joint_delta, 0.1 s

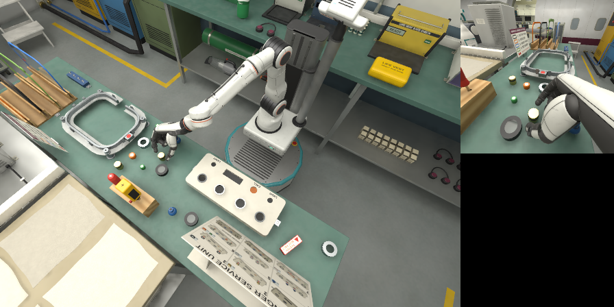R joints 15 5 105 -59 46 103, 673 -253 43, 55 0 -84, 1 -100 0, 31, tips 22 30 177, 22 103 178, 9 62 106, -14 57 94, -30 56 84. Torso joints 272. Base. Camera 902 294 926, -41 -28 -87, -58 81 1

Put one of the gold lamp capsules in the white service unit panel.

R499506499495495509501t500499500i500500500m500500501r500500500l500500500 B500500500
